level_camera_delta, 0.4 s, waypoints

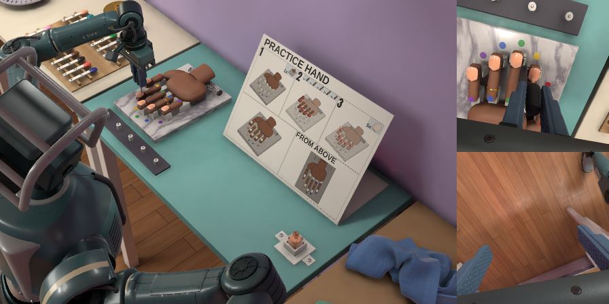R -110 1095 304, 0 100 0, -41 0 91, 110. L -277 1156 1413, -1 100 0, -63 -1 77, 18. Base. Camera 2045, -2 72 70, 100 3 0

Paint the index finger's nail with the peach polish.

R500500500 L505498504500500500490 B500500500
